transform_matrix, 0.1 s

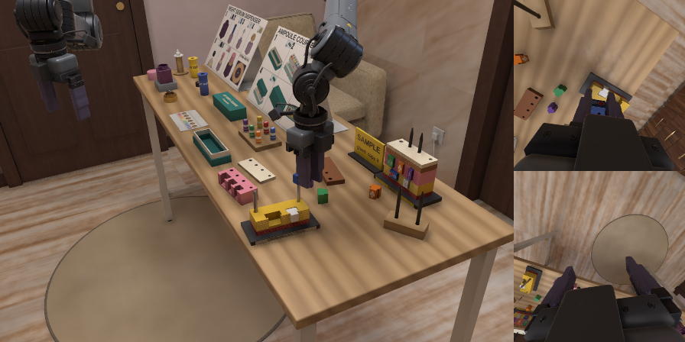R 390 43 1110, 0 0 -100, 0 -100 0, 94. L 191 543 965, 5 4 -100, 95 -30 4, 28. Base. Camera 937 906 1481, -71 -48 -51, -53 84 -5
right matrix: 1.000 0.000 0.000 0.390 0.000 -1.000 -0.001 0.043 0.000 0.001 -1.000 1.110; gripper: 0.094
left matrix: 0.299 0.953 0.052 0.191 0.953 -0.301 0.040 0.543 0.053 0.038 -0.998 0.965; gripper: 0.028
base: 0.000 0.000 0.000

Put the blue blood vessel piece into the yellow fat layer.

right matrix: 1.000 0.000 0.000 0.390 0.000 -1.000 0.000 0.042 0.000 0.000 -1.000 1.110
left matrix: 0.502 0.859 0.095 0.229 0.860 -0.508 0.053 0.514 0.093 0.055 -0.994 0.940; gripper: 0.017
